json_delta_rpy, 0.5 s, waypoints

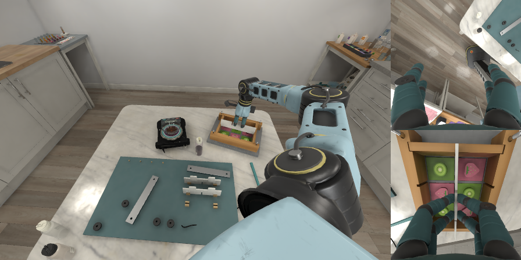R 389 -626 93, 0 -1 -100, 46 -89 1, 0, tips 19 -7 130, 19 7 130, -19 7 131, -19 -8 130. L 359 370 475, 0 0 -100, -19 -98 0, 112, tips 19 66 131, 19 -66 131, -19 -66 131, -19 66 131. Base. Head -43 46. Camera 112 -56 653, 51 -48 -71, -68 -73 0

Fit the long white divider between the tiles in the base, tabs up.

{"right": {"position": {"x": 0.4, "y": -0.1, "z": -30.7}, "rotation": {"roll": -0.1, "pitch": 0.0, "yaw": 0.0}, "thumb": {"thumb_x": 0.0, "thumb_y": 13.0, "thumb_z": -6.0}, "index": {"index_x": 0.0, "index_y": -22.1, "index_z": -12.8}, "middle": {"middle_x": 0.0, "middle_y": -23.0, "middle_z": -15.0}, "ring": {"ring_x": 0.0, "ring_y": 21.8, "ring_z": -12.2}}, "left": {"position": {"x": -0.3, "y": 0.1, "z": 0.1}}, "base": {"forward": -0.1, "left": 0.0, "turn_left": 0.0}}
